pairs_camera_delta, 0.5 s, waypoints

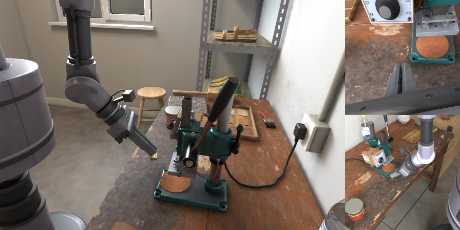R -63 104 645, 62 68 38, 5 45 -89, 4. Camera 447, 3 -89 -45

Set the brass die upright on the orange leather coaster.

position x=+10 y=+32 z=-66 rotation rx=-0.2 ry=+8.4 rz=+4.3 grip=-4
